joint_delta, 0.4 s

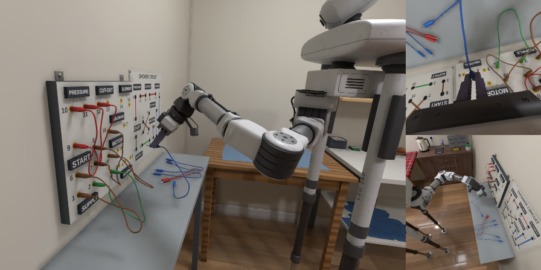R joints -61 83 75 120 -64 -83 -49, 783 1 1014, 58 -7 -81, 13 99 1, 11. Torso joints 645. Base. Camera 615 773 1247, 0 -97 -24, -100 -1 6

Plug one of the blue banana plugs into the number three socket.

R496444567419566577567490 T501 B500500500
